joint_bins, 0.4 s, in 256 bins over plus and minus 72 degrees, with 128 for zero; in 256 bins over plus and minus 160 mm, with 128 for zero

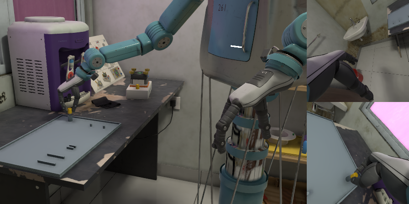R joints 27 30 -19 61 21 -43 24, 545 -411 767, 0 0 -100, 96 -28 0, 4, tips 15 32 124, 16 57 126, 7 44 66. L joints -21 56 3 134 29 -64 38, 350 340 921, 0 0 -100, -100 0 0, 96, tips 15 12 123, 21 -106 124, 4 -106 125. Torso joints 379. Base. Camera 740 742 1163, -42 -86 -31, -90 43 2

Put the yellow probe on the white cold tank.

125 132 131 143 128 116 132 0 128 128 128 128 128 128 128 128 127 128 128 128 128 128 128 128 255 128 128 128 128 128 128 128 128 128 128 128 128 128
